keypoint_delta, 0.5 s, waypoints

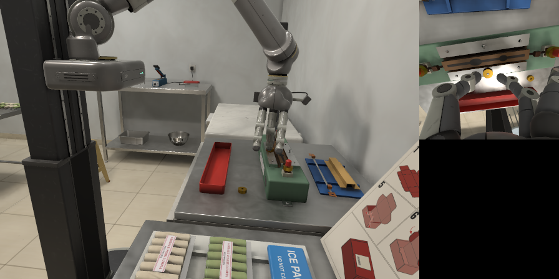R 201 260 782, -2 100 -5, -29 -5 -96, 33, tips 0 -29 176, 30 125 157, 0 27 178, -30 125 157. Base. Camera 366, 1 32 95, 100 -3 0

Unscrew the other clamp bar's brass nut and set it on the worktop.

R502500499508500492487501511t500500500i500500500m500500500r500500500 B500500500
